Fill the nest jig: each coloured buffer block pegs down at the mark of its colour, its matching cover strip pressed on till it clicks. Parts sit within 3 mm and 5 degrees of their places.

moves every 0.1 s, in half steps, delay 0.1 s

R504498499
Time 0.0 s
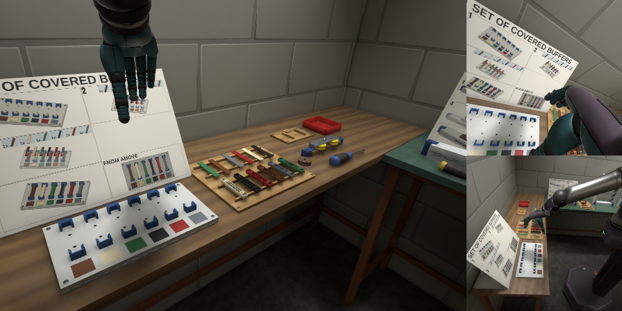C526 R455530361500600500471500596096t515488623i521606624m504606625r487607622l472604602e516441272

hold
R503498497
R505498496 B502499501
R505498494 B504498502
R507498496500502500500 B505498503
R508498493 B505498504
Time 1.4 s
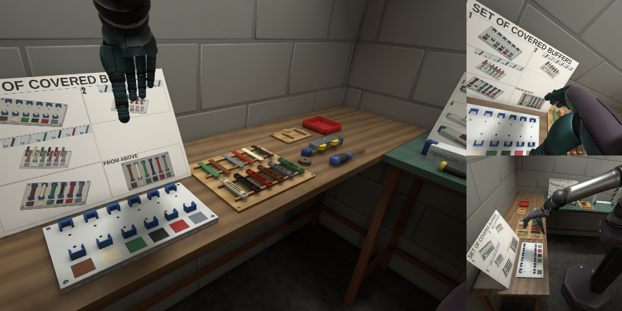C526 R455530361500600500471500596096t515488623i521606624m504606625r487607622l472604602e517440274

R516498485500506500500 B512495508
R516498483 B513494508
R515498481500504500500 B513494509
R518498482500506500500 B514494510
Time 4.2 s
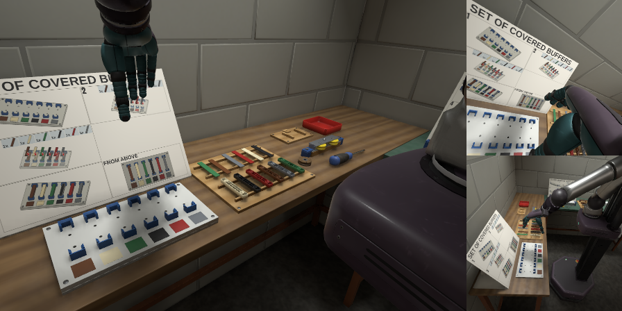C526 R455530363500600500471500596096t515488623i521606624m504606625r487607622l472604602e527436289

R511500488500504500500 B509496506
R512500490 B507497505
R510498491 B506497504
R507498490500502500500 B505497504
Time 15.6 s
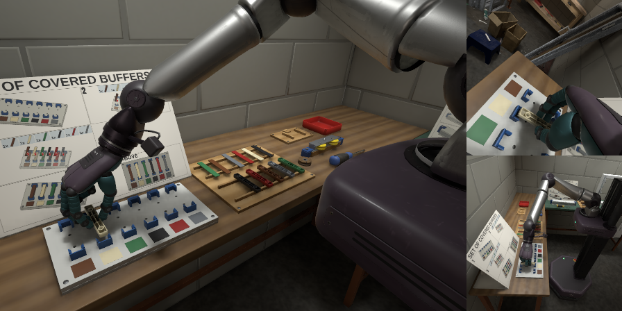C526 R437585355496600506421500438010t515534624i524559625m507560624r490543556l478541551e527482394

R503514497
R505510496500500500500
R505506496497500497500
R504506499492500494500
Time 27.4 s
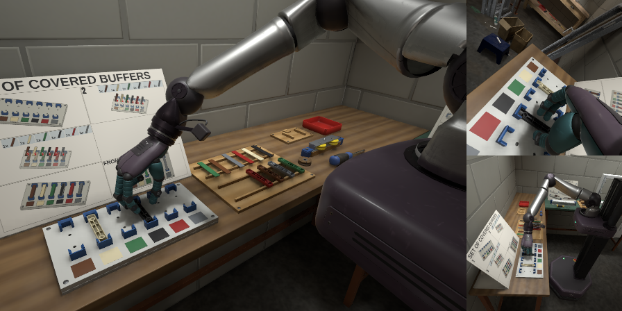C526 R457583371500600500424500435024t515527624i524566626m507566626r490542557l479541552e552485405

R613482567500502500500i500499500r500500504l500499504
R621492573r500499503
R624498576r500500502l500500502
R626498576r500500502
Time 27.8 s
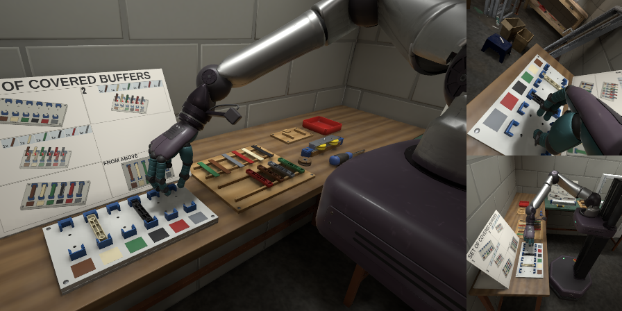C526 R474580382499600500423500436022t515528624i524565626m507566626r490541562l478540557e572485407

R626500576499502498500r500500502l500500502
R626500574r500500502
R626500574
R626500576r500499501e612518471
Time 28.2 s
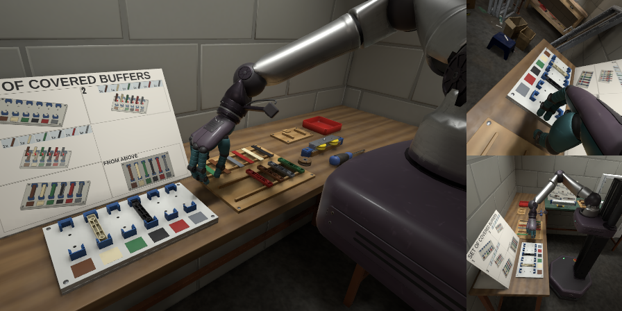C526 R491580392500600500423500437022t515528624i524565626m507566626r490541565l478540559e587485405

R623500572500502500500l501499501
R616502568
R598508557
R573520543
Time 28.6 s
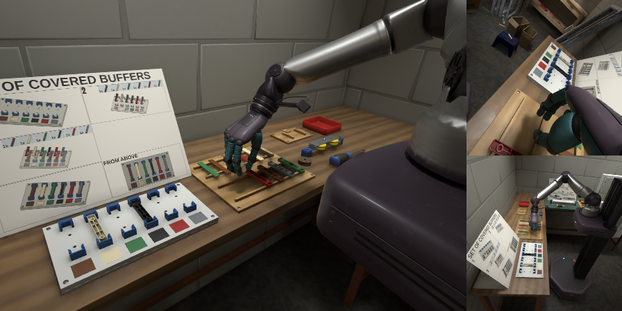C526 R513580406499600500422500437022t515528624i524565626m507566626r490540566l479539560e607488400

R545526526
R525520514
hold
R504502499
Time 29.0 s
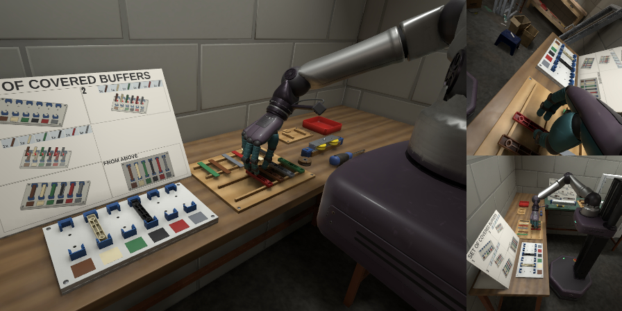C526 R520583410499600500422500437022t515528624i524565626m507566626r490540566l479539560e610491398

hold
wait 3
R497500497
hold
hold
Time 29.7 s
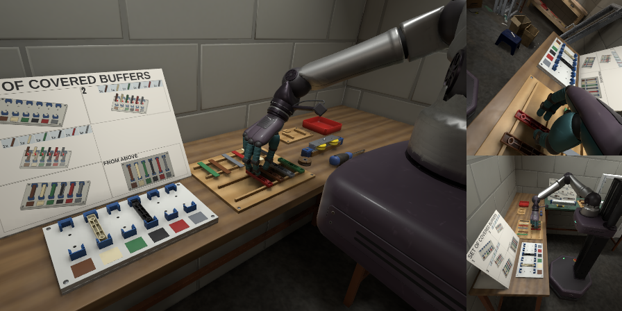C526 R520584410500600500422500437022t515528624i524565626m507566626r490540566l479539560e610491398

hold
hold
R501510498
R499522498
R499530498
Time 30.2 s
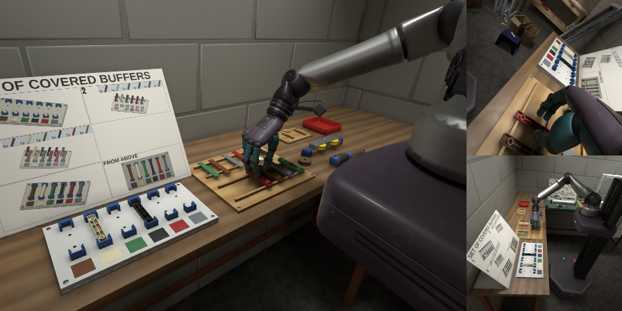C526 R520584410500600500422500437022t515528624i524565626m507566626r490540566l479539560e610491399

R499528498
R499520498
R501510498
hold
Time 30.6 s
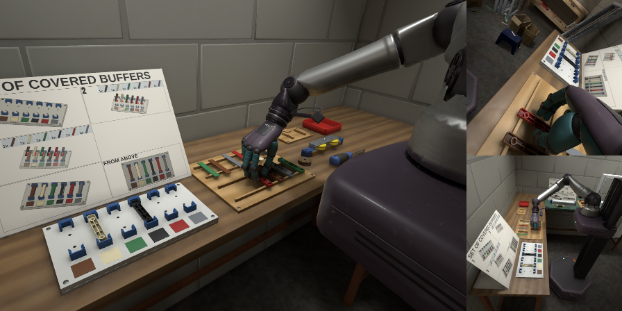C526 R520589410500600500422500437022t515528624i524565626m507566626r490540566l479539560e609494400

Rt500504501i500494500m500494500
hold
Rt500504500i500494500m500494499
Ri499498499m500498499
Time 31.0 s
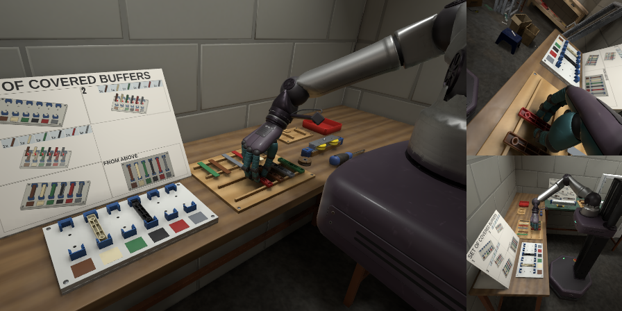C526 R520589410500600500422500437016t515531625i524561626m507561626r490540566l479539560e609494400

Rt501508497i499496498m499496498l500500499
Rt501515495i499494497m499494497r500500497l500500497
R499496498t502518494i499492497m499492496l501500497
R499480498m500492497r500500497
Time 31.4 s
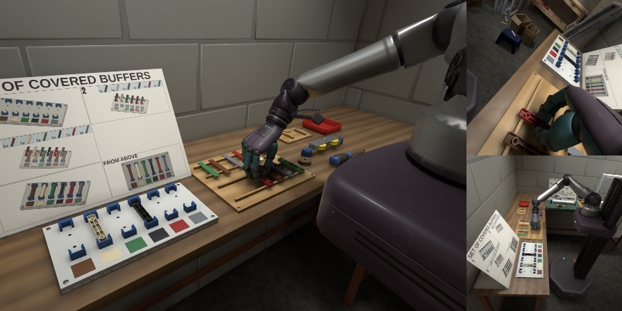C526 R520589410500600500422500437011t515533624i524559625m506559625r490540565l479539559e609494400

R494460495i498492498r500500497l501501497
R477442484t501516495
R452436470r500500497l500500498e476466505
R419452451r500500497l500500498e451470516
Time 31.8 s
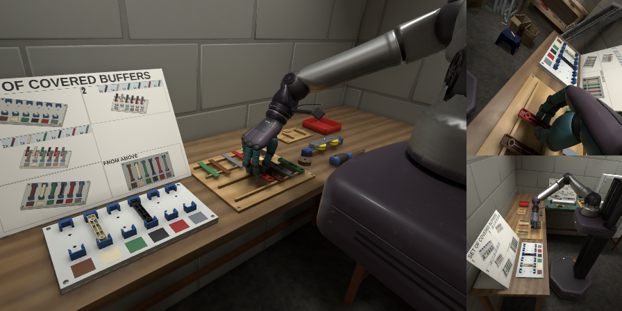C526 R518583409500600500422500437010t515534624i524559625m507559625r490540561l479540555e608489399

R397472438e424478526
R381488426e405484532
R376494424r500501498l500501498e392486531
R373496420e388490529
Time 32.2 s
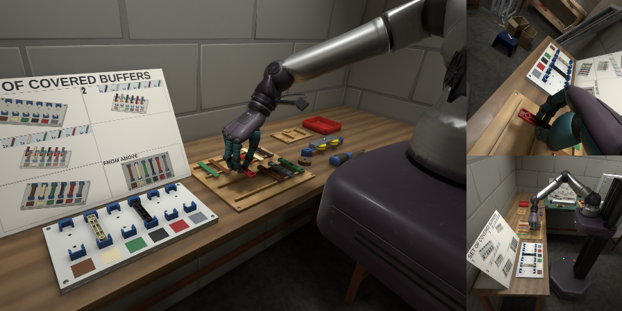C526 R505579401500600500422500437010t515534624i523559625m507559625r491540558l479540553e600486402

R373498420
R373498420r499502499l500501499
R375500422
R381502426
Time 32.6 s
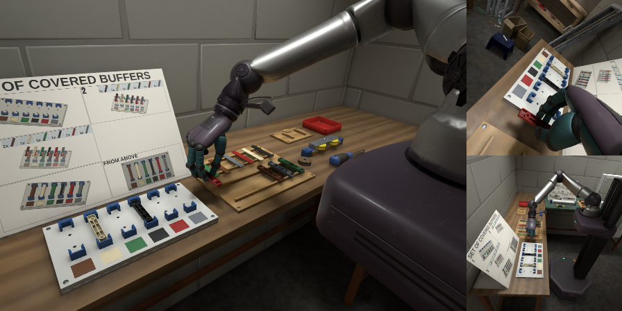C526 R484579389500600500422500437010t515534624i523559625m507559625r490541557l478541551e581484406

R391508434
R418520449
R446532466
R474528481
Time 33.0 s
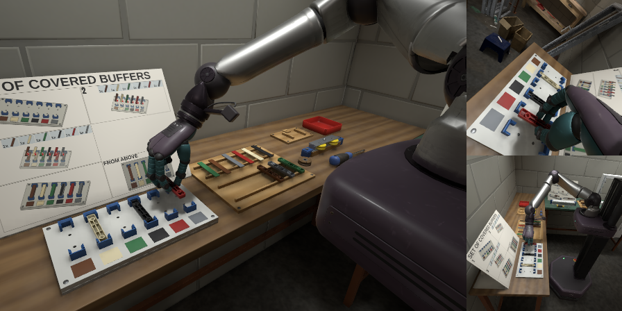C526 R467580379500600500422500437010t515534624i523559625m507559625r490542556l478541551e562484406

R489516491
hold
R501502498
hold
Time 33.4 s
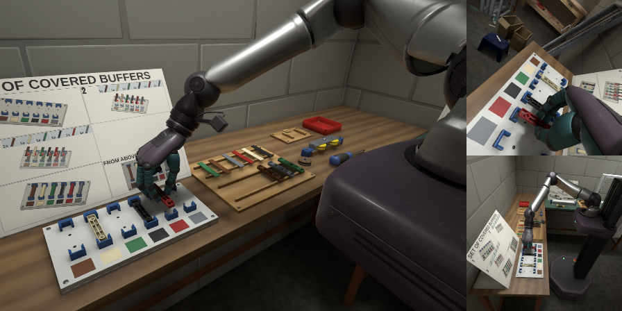C526 R463584376500600500422500437010t515534624i523559625m507559625r490542556l478541551e557486406

hold
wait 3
R504498501
hold
hold
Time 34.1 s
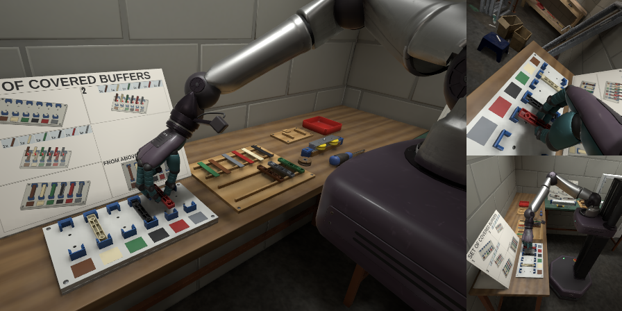C526 R463584376500600500422500437010t515534624i523559625m507559625r490542556l478541551e557486406

hold
hold
R501504498510502507500
R501510496519506515500
R502514493519504515500
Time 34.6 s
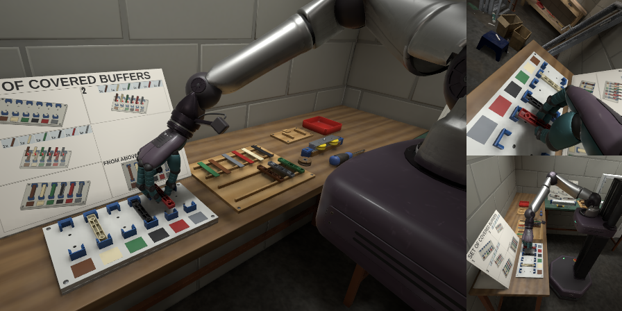C526 R463585377497600504421500438010t515534624i523559625m507559625r490542556l478541551e557484406

R503516495
R505514494
R505510496500502500500
R505508496495500497500
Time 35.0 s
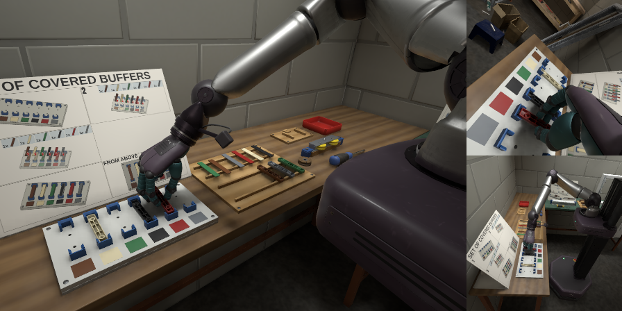C526 R463587376493599509421500439010t515534624i523559625m507559625r490542556l478541551e556482405

R503506497492500494500
R500506500489500491500
R499508502487500491500
R499510502489500491500
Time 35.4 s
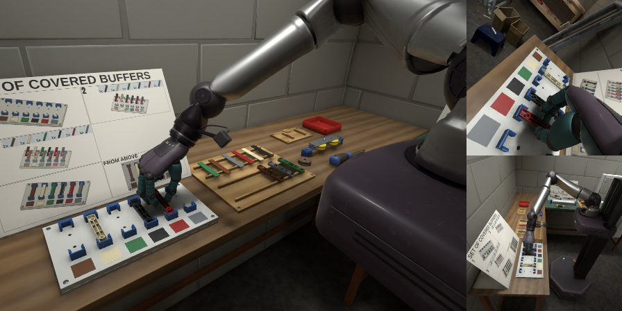C526 R463588376496600505421500439010t515534624i523559625m507559625r490542556l478541551e556484406

R499512502490500495500
R501508502
R501506502498500499500
hold
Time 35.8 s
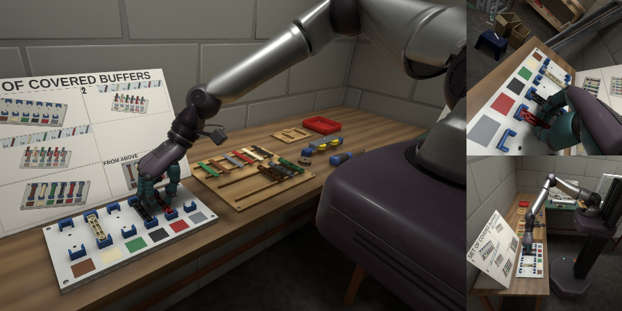C526 R463590376499600500421499439010t515534624i523559625m507559625r490542556l478541551e556489407

hold
R502502499
hold
Rt501511497i499494498m499494497r500501500
Rt500504499i500498499m500498499
Rt500499500i500501500m500501500r500499500
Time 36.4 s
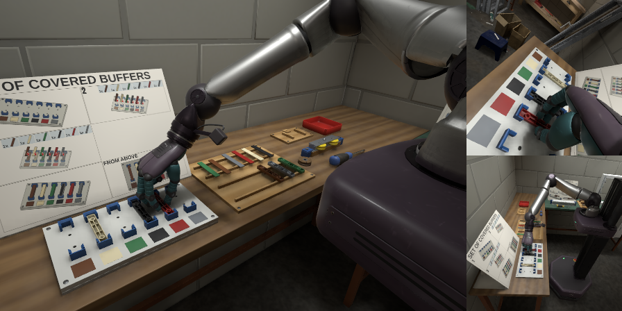C526 R463590376500600500421500439010t515534624i523559625m506559625r490542556l478541551e556489407

Rt500497500i500503500m500503500r500499500
Rt500496500i500504500m500504500
hold
Rt500496500i500503500m500503500
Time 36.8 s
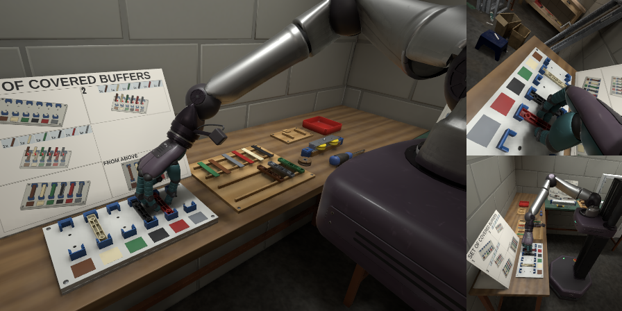C526 R463590376500600500421500439015t515532624i524561625m506562625r490542556l478541551e556489407

Ri500503500
R502498499t500496500m500502500
R502482501t500496501i500503501
R507462504t500496501m501502501
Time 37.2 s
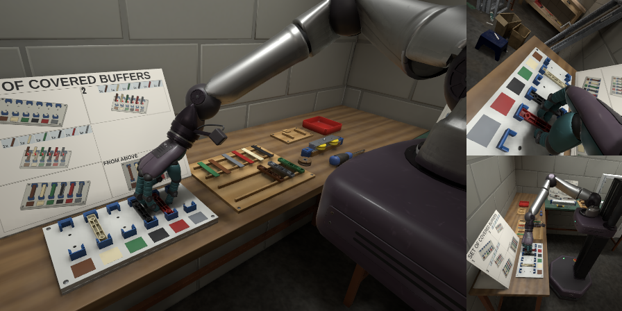C526 R463589376500600500421500439022t515528624i524565625m506565625r490542556l478541551e556489407

R527446515t500500501m500501500r500499502l500499501
R552442529r500499504l501498505
R580456547l500499504e597486503
R603474562500498500500r500500506l500499503
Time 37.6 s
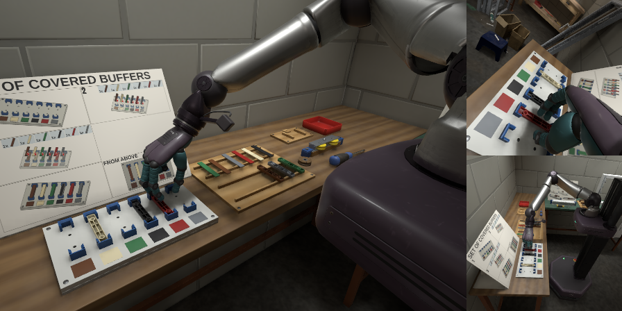C526 R467582379500600500421500439024t515528625i523566626m506566625r490541559l479540554e561485406

R617488572l500500502
R624496574r500500504
R626498574l501500502
R626500574500498500500r500500502
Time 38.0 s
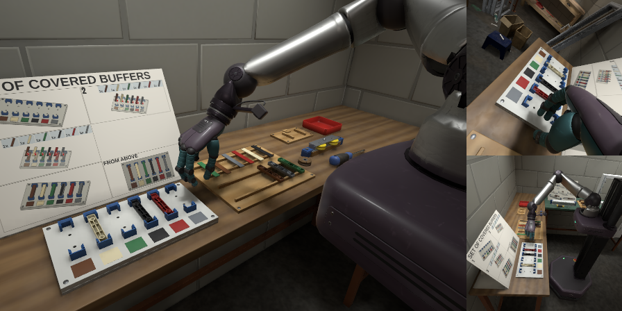C526 R485580390499600500421500439023t515528625i523566626m506566625r490541564l478540556e579485407

R626500574l500500502
R624500574l500500502
R624498574499498498500e597516468
R624498574e590516465
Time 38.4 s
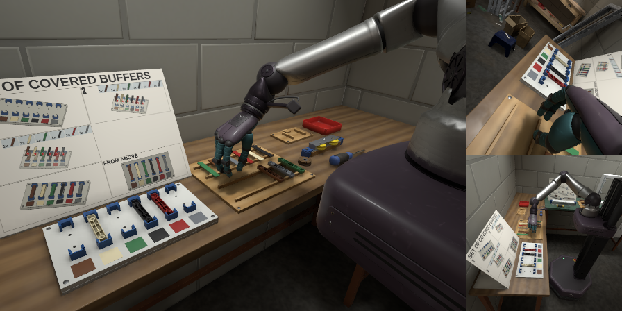C526 R505580402499600500421500438023t515528625i523566626m506566625r490541566l478539559e598487403

R619500572e580516466
R608504564e564518471
R585516548e542520481
R560526533
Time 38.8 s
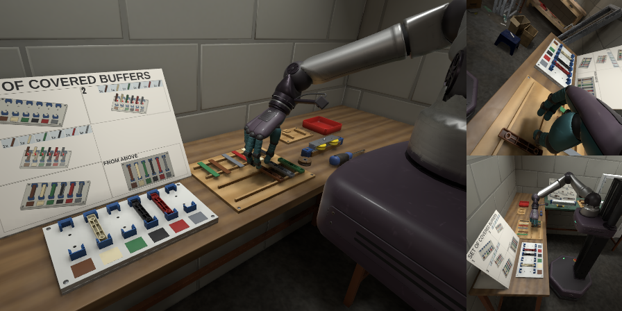C526 R524581415500600500422500438023t515528625i523566626m506566625r490541566l479539559e613491397

R534524517
hold
hold
hold
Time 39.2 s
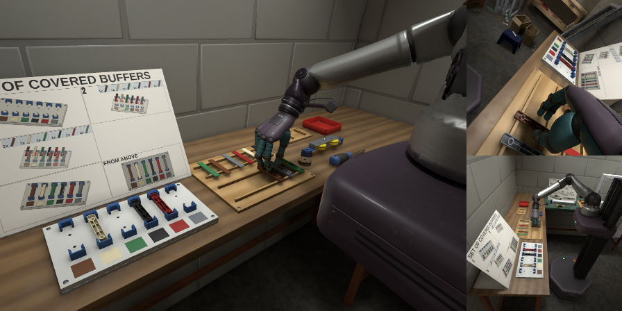C526 R529584417500600500422500438023t515528625i523566626m506566625r490541566l479539559e615492396

hold
hold
hold
R498498499
R497498497
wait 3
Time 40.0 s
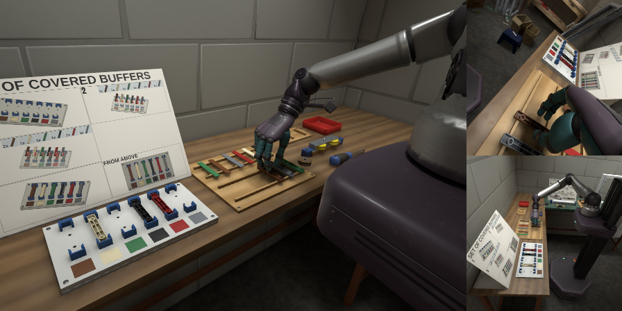C526 R528584417500600500422500438023t515528625i523566626m506566625r490541566l479539559e615492396

hold
R499512498
R499524498500498500500
R499532498
R499530498
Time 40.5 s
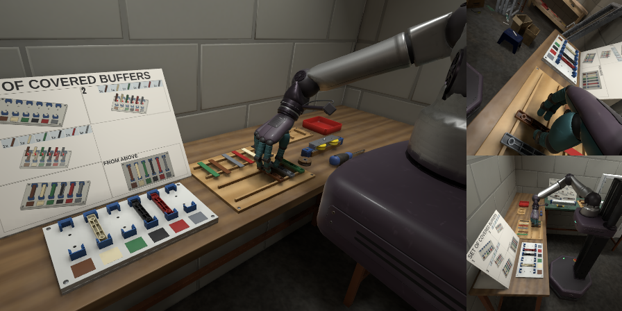C526 R528586417500600500422500437023t515528625i523566626m506566625r490541566l479539559e614493397

R501520498
hold
hold
R499500498t500506500i500494500m500496501
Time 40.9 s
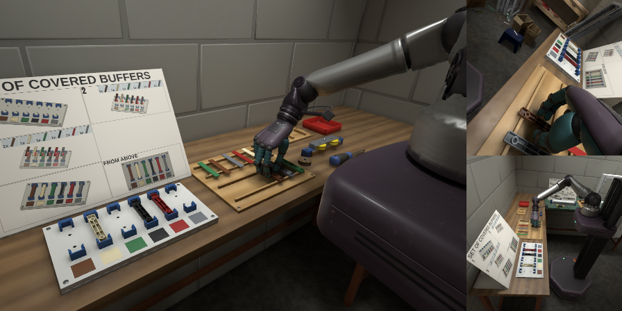C526 R528589417500600500422500437023t515528625i523566626m506566625r490541566l479539559e614496397

hold
Rt500506500i500493500m500495500
Rt500502499i500498499m500498499
Rt501507497i499495498m500496498r500500499
